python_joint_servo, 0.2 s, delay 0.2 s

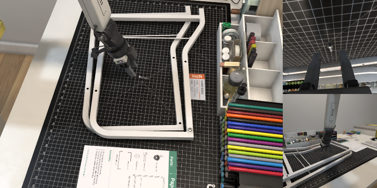R joints -18 58 111 30 -14 -14, 546 120 48, 41 1 -91, -1 100 0, 30. Camera 670 -578 913, -8 57 -82, 99 13 -1
arm.servo_j([-0.318, 1.013, 1.935, 0.529, -0.239, -0.236])
arm.gripper.move(0.030)

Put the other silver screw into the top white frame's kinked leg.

arm.servo_j([-0.306, 1.085, 1.848, 0.538, -0.226, -0.258])
